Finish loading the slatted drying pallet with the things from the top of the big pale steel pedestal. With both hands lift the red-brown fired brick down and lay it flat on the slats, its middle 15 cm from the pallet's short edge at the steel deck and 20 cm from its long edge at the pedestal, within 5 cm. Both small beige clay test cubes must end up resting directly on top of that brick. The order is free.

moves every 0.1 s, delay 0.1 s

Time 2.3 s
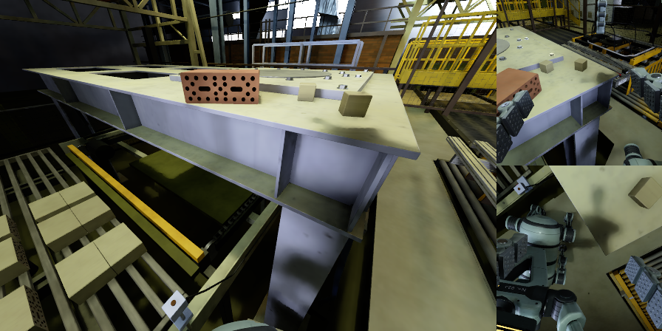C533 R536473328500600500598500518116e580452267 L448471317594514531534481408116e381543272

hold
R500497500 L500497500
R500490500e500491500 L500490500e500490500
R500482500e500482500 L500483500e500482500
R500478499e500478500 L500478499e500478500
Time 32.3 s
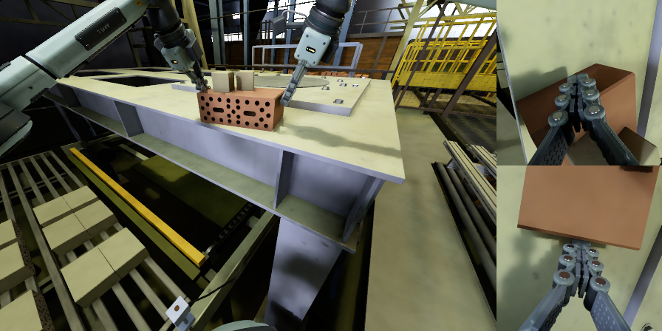C533 R531526366479589541538469587000e613497297 L472527391524583550533445577000e417519299

R504496475501506505500 L534494483498513497500
R502497483500504503500 L524496488498509497500
R503499490499503501500 L512497494498505498500
R505500493499501501500 L502499499499503499500
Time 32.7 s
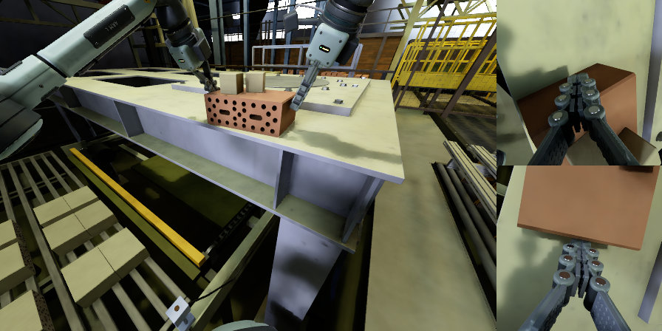C533 R534526358481589542546470584000e617498293 L478527388529585545540447574000e419518300

R508501495499500500500 L498499501
R507501497 L495500502500500500500
R503501498
R501500499 L498500501
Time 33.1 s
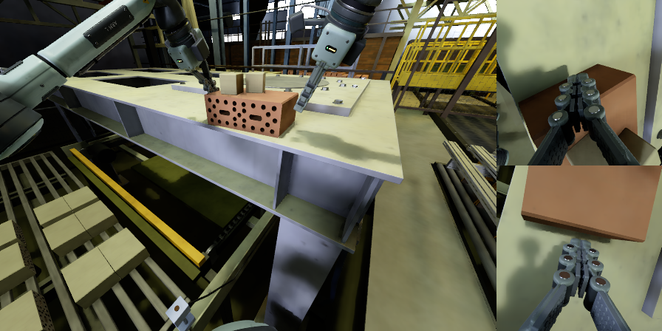C533 R536526356481589541546471584000e619499292 L477527389530585544541447574000e418519300

hold
hold
R506500502 L494500499500499500500
R512501505500498501500e506503494 L488500496499498500500
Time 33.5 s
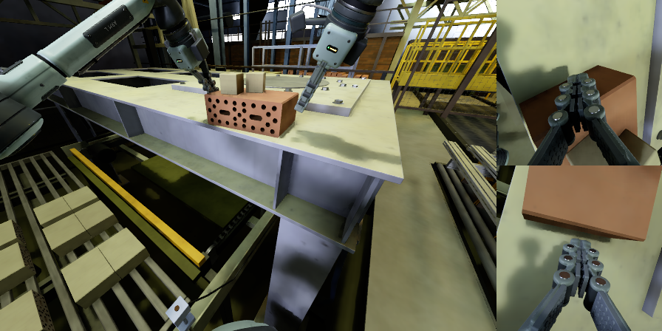C533 R537526357481589541546471584000e619500292 L476527389529585545541447574000e418519300

R515502509499494502500 L485500492496494499500
R516502513497490503514 L485500490493490499500
R513502515496486504507 L488500489491487500500
R509502515496484504515 L492500489490485500514
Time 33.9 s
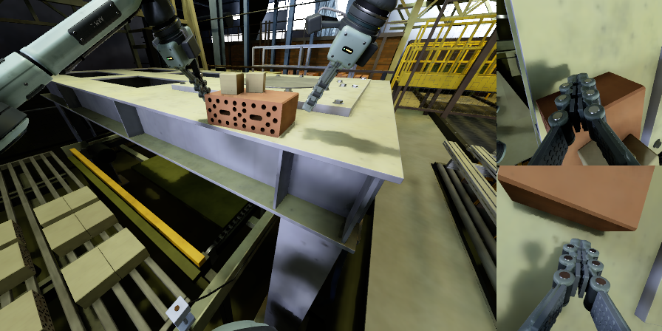C533 R544527362471590534534476591000e622504291 L469527385524588540529454584000e415517299

R507502514497483504500 L496500488489485499509
R506502514497483505520 L497500488489485499523
R505501515496483505500 L498500488489484500500
R503502516496483505535 L499500488489484500534
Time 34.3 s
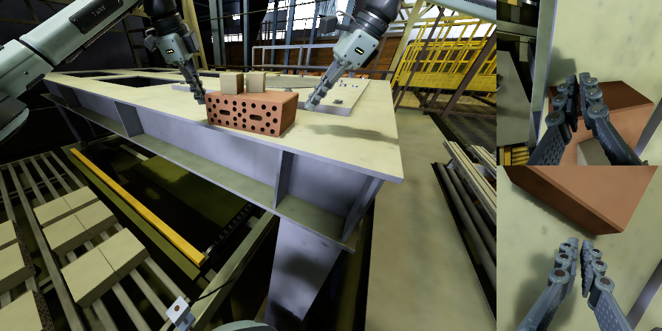C533 R547528369458589519510484598015e620507295 L468527379517594530506468595015e418514300

R501502516496483505500e485499516 L501500488490485499500e508488501
R500502515496483504518 L502500489490485499517e507483499
R497501513497483504500 L504500490490485500500e511481500
R495501512497485504500 L507500493490486500503e515484500
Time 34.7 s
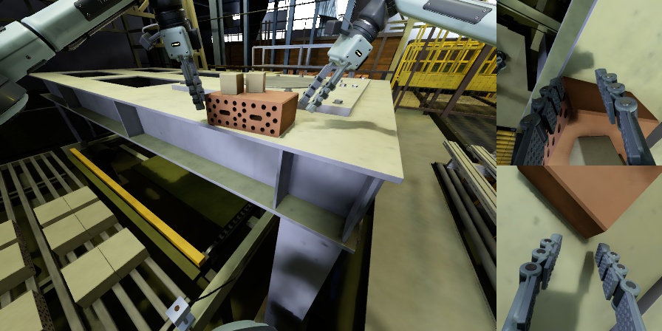C533 R546529375448586500484490598046e612507303 L469527374512597519483483597045e422508299

R494501508498489503500 L507500496493490499500e512488500
R495501504499493502500 L504500497496494499500e506491499
R497500501 L501499498498497500500e504496500
L500499500e502499500
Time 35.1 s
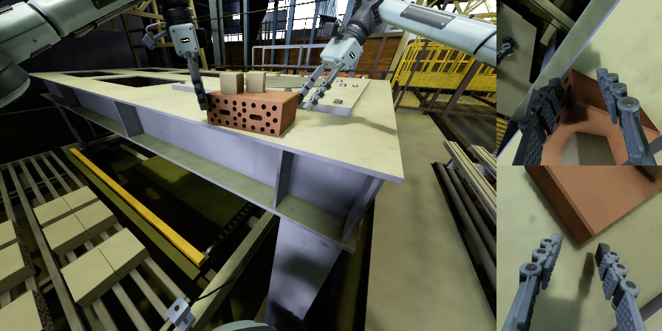C533 R544529378446584492473492596046e606507308 L471527373511599513472491596046e426504299

hold
R500500500500500500500
R499499500
R496500500 L504500500
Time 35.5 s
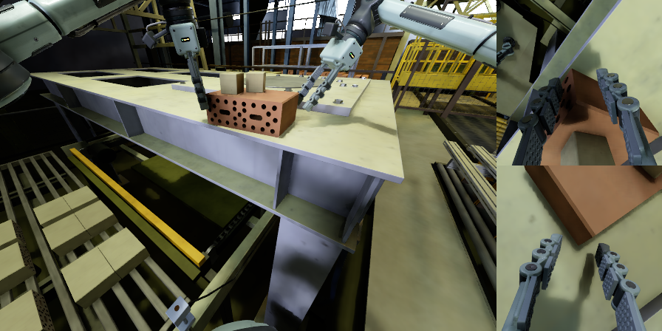C533 R544529377446584492473492596046e606507308 L471527373511599513472491596046e426503299

R492501500 L507501500
R491502500 L508502500
R492503500 L507504500
R493502500 L506503500
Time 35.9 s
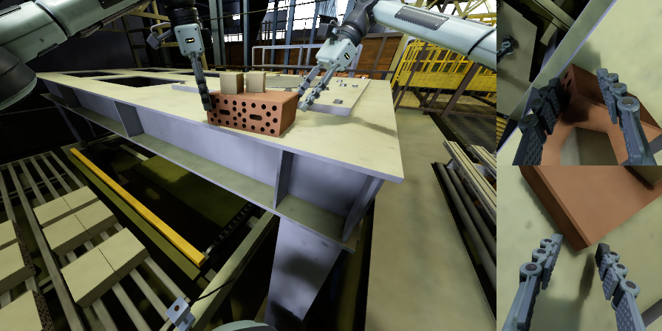C533 R541529377446584492473492596046e605507309 L474528373511599513472491596046e428504300

R494500501 L506501500
R493500500500500501500 L509500499500501499500
R491500500 L514499499500502497500
R489499499501500502500 L516498499501503496500
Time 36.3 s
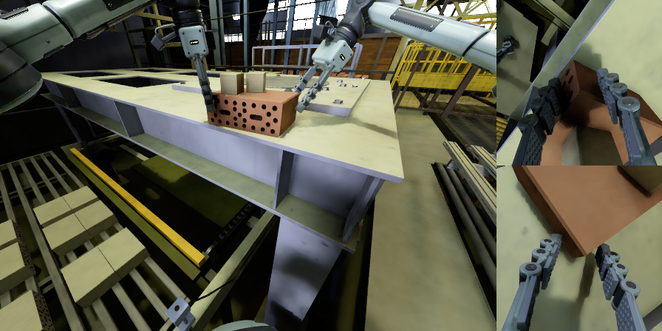C533 R539529378446584492473492596047e604507309 L475528373511599512472492596047e428504300

R486496498501500503500 L519496498501504495500
R485493497501500505500 L521493497502504495500
R484489497 L522489496503505495500
R485484495501501505500 L522484494503505494500
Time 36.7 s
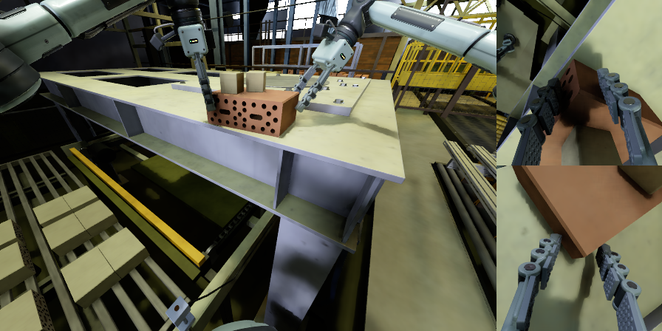C533 R539529377446584491472492596048e604507308 L475527372511599512472492596048e428504299

R485479493501501506500 L522479492503505494497
R484474492 L521474490
R483472492 L519473489
R483476493e499493498 L519477490
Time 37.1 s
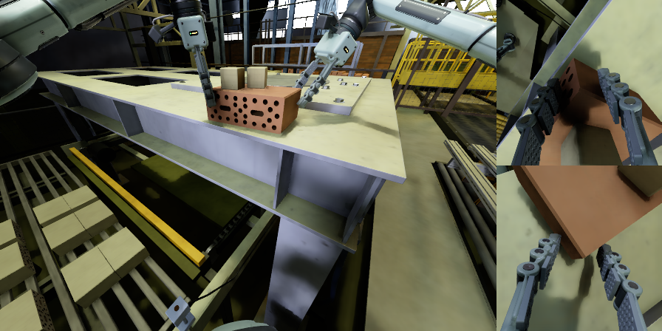C533 R539525375446584491472492596049e604506308 L476523371511599512472492596049e429501298

R484482494 L519482492
hold
L519485494
hold
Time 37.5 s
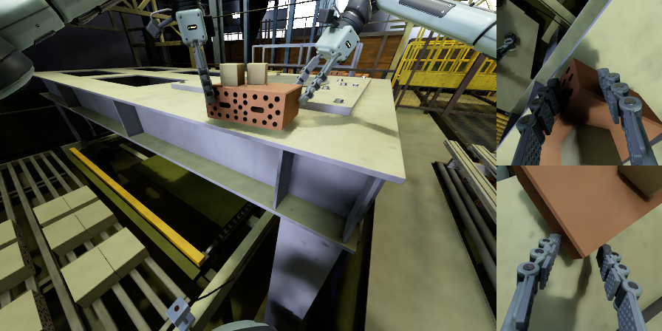C533 R539524375446584491472492596049e604505307 L476522371511599512472492596049e429501298

hold
hold
hold
R483486494 L518486492
R483486491 L517486489
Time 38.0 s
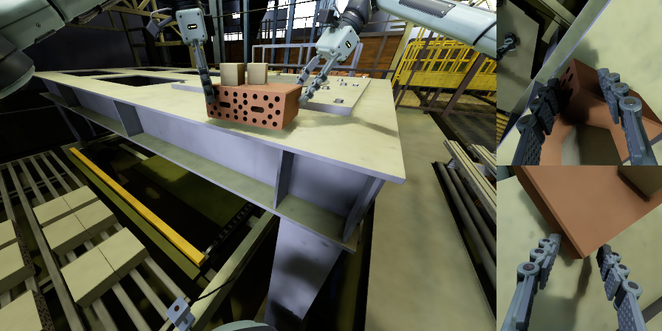C533 R539524375446584491472492596049e604505307 L476522370511599512472492596049e429501298

R482485487501502506500 L516486486503506494500e491495495
R482485483 L516486483e488492493
R481485479501502507500 L514485478503506494500e484492491
R481486476501502507500 L513485475503506494500e481492489
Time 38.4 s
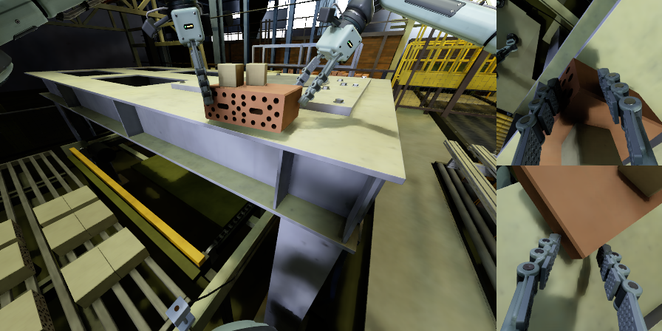C533 R538524369446584493473491596049e609506304 L475522366512599512473491596049e423499295

R480486472501502506500 L512485472503506494500e480493489
R480485471501503506500 L512486471503506494500e480492488
R481485470 L511486470502506494500e481491487
R481486470500503507500 L511485470502506494500e482493488
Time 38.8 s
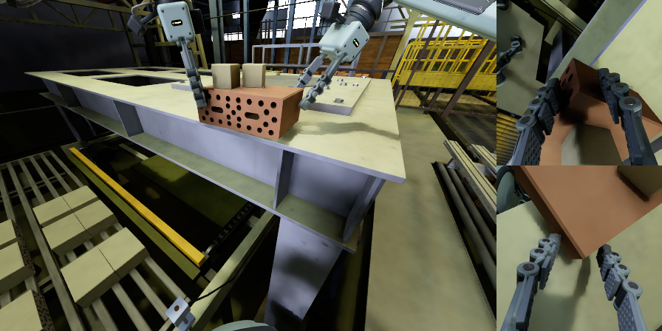C533 R536524359446584494475491596049e615507299 L473522356512599512474491596049e413496290

R482486471 L511485471503507494500e483496489
R482486471500503506500 L511486471e484494487
R482487471 L510486471502506494500e485490485
R482487471501503506500 L510486471502506494500e486492486
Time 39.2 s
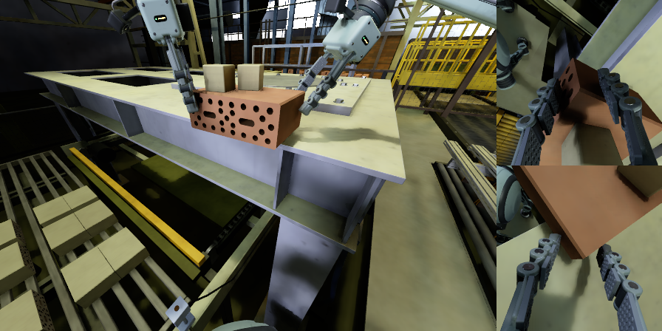C533 R534524347446584495478491597049e620508294 L470522346512599512477491597049e406494284

R483487472 L510486471
R483488472500502507500 L510487471502506494500
R483488472500503507500 L509486471
R483488472 L509486471502506495500e487494485
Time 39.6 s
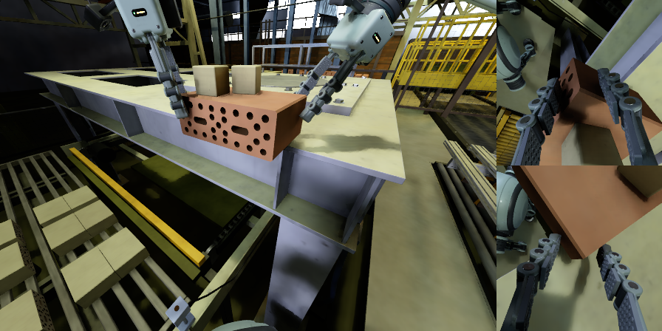C533 R531523336445583496480491598049e625509289 L468522336513599511479492597049e399494279

R484488472501503506500 L508487471e487490482
R484489473 L508487471502506494500e487493483
R484489474500503506500 L508487472
R484489474500503506500 L508488473
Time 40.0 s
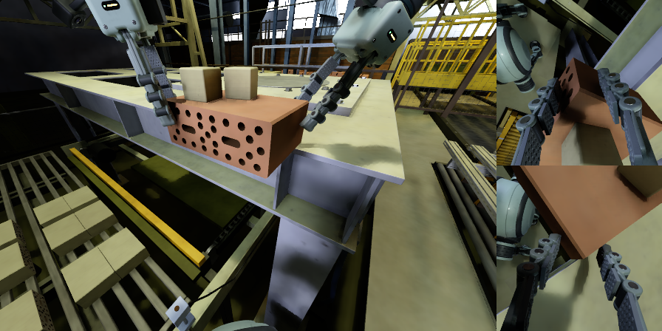C533 R529524325445584497481491598049e627510286 L466522326513599511481492598049e393492272

R484490475500503506500 L507489473502506495500
R483491477500503507500e504498492 L506490475
R481494481501504507500 L503493479502506494500
R479496485 L501495484
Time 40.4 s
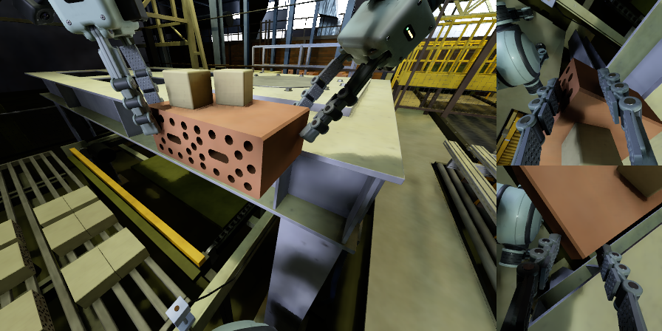C533 R526525315445583499484491598049e629510283 L462523318513599511483492598049e388493267

R476499489500504506500 L498498488502505494500
R474501492500504506500 L497501491502506495500
R473503495 L495503494
R472504498501504507500 L494504496502506495500
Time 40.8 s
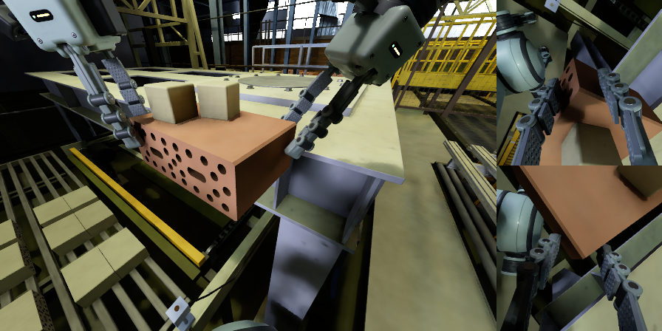C533 R519529311445584500486491599049e628509285 L456528315513599510486492599049e383498263

R472505498501504507500 L494504497
R472504498501504507500 L494505497502505494500
R472504498501504507500 L494504497502506494500
R471504499501504507500e490493509 L494504497
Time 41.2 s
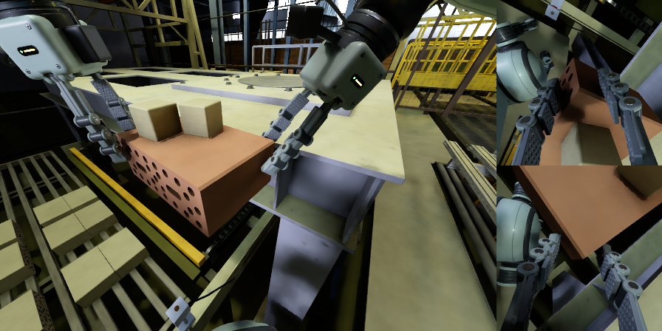C533 R510536309445583502490491599049e624507289 L448535316514598510489492599049e378504258

R472504499501504507500e490492508 L494505496502505495500
R472504499501504507500 L495506497502505495500
R473504500501504507500 L495506497502506495500
R473504501501504507500 L496506498
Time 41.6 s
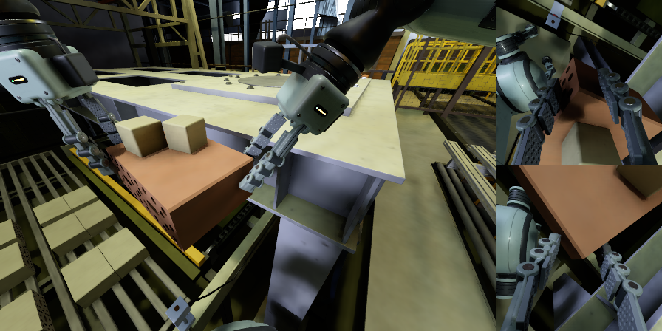C533 R502544307445583503493491599049e620504293 L440542316514598509492492599049e373509254

R473505500502504507500 L496506497502506495500
R473505500502504507500 L497506497501506495500
R474504501501504507500 L497507497501505495500
R474504502501504507500 L497507498502506495500
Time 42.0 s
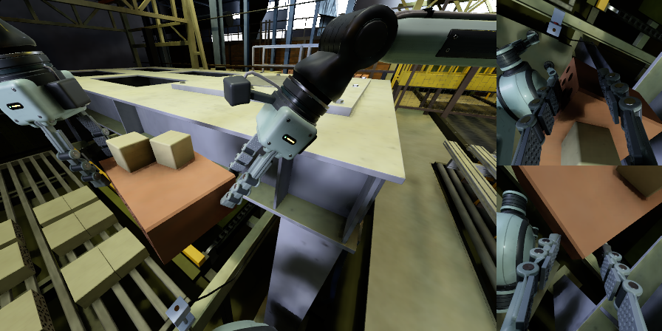C533 R495551306445584505496491600049e614503299 L433549317515599509496492600049e371514250

R473504501502504507500e484493511 L497507498
R473504501502504507500e483492511 L497507497501506495500
R473504501501504507500e483495512 L497507497
R473504502e482496512 L497507498501505495500
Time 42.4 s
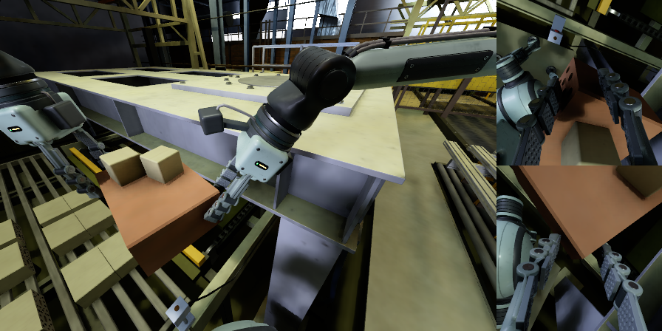C533 R487559305446584507500491600049e606500304 L425557318515599508499492600049e368519246

R473504502502504507500 L497507498501506495500
R472503502 L497507498
R472503502502503507500 L497507497501505495500
R472503503502503508500 L497507498501506495500
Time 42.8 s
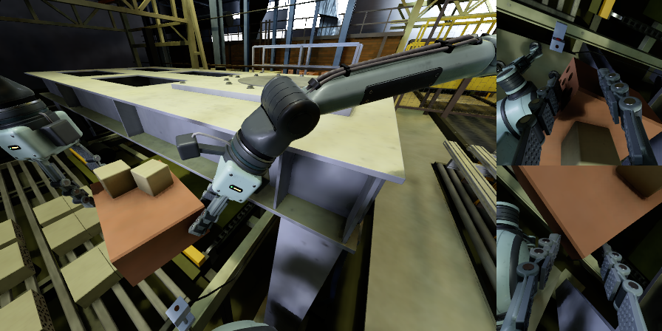C533 R480567303446584509503491600049e596498310 L418565319515599508502492600049e367522242

R473504503502504508500 L498507498
R473504503 L498507497501505495500
R472503503502503507500 L498507497501505495500
R472503503502504507500 L498506497501506495500
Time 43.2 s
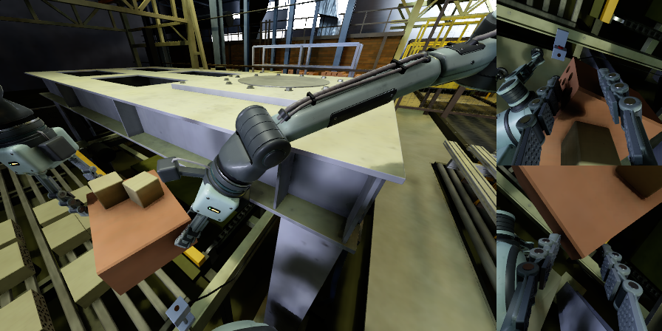C533 R472575302445583511506491599049e585500316 L411573319516599507506492599049e366525238

R473502504e478506510 L499506497
R474500505502503506500e480505509 L500505497500505495500
R477497505502503506500e483506507 L503502497500505495500
R480495505502503507500e489507505 L505498497
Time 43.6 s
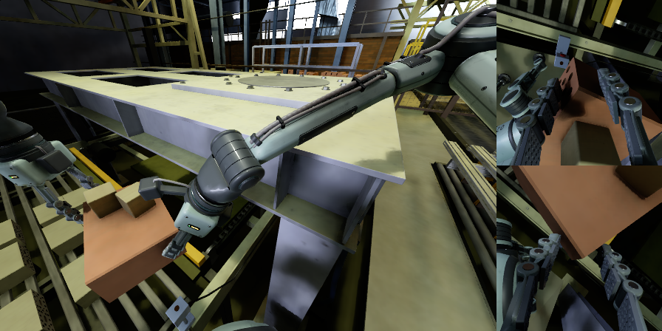C533 R466581301446584512509491599049e575502319 L406580320516599506509492599049e365527236

R483492506 L508495497501504495500
R486490507 L511493496
R488488507 L512491496
hold
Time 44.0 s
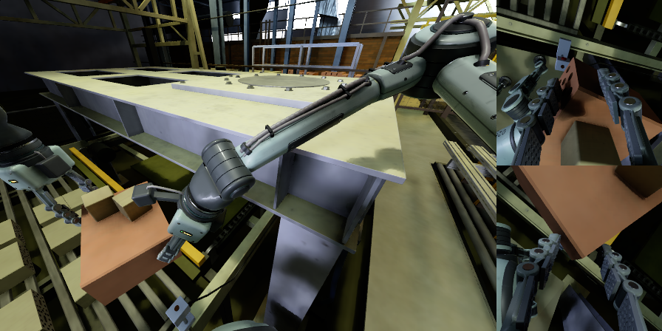C533 R464583301446583512510492599049e573503320 L404582320516598507509492599049e365528236

hold
R489486507 L514488496
Re502503499 Le500501500
Re503504498 Le500504501
Re504506497 Le500508501
R489485507e505507496 Le501510502
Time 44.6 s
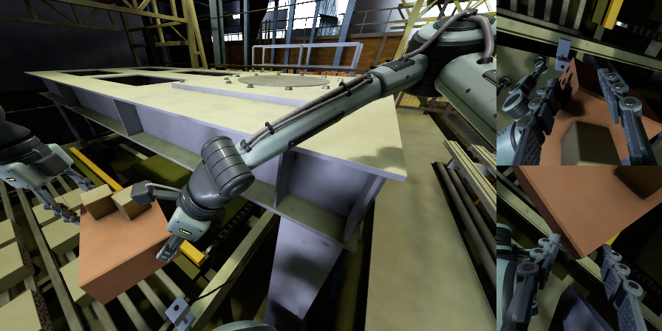C533 R464581301446583512510492599049e573502319 L404580320516599507509492599049e365528236

Re505508495 Le501512502
Re505509495 Le501512503
Re505509495 Le501512503
Re505510495 Le501512503
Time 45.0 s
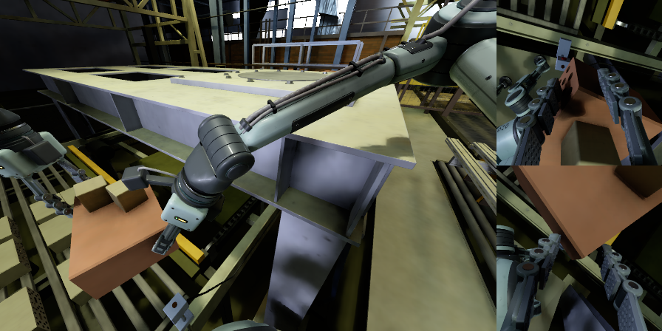C533 R464573300446583512510492599050e575498317 L404572320516599507510492599049e365526237

Re505510495 Le501512503
R489486507e505509495 Le501510503
Re503507496 Le501507503
Re502505498 L513489496e501505502
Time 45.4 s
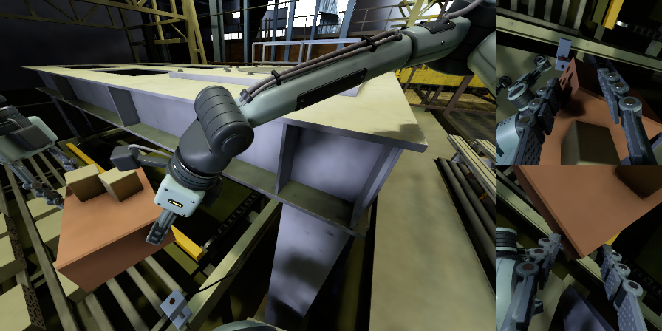C533 R464566301446583512510492599050e577494315 L404565320516599507509492599049e366524238

hold
R489486507
hold
hold
R489487506 L513490496
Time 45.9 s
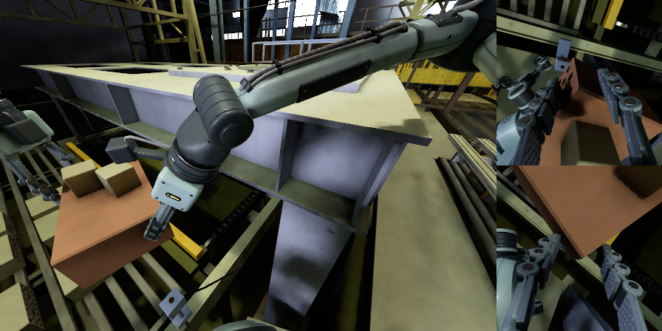C533 R464565301446583512510492599049e577494315 L404564320516599507509492599049e366524238

R488489505 L511491496500504495500
R485492503503503507500 L508493495
R483494502 L506497495501505496500
R480497501502504506500 L504500494501505496500
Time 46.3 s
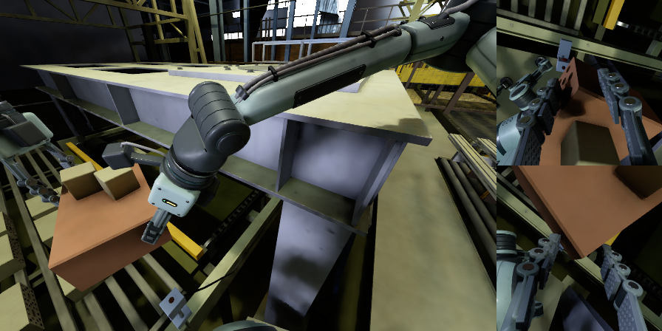C533 R462567300446583514511491599050e573494316 L402566320516599507511492599049e366524237

R479499501502504506500 L503502494500506495500
R477501500502504507500 L501504494500506495500
R475502500502504507500 L500506494500506495500
R475503499502505506500 L500507493500506495500
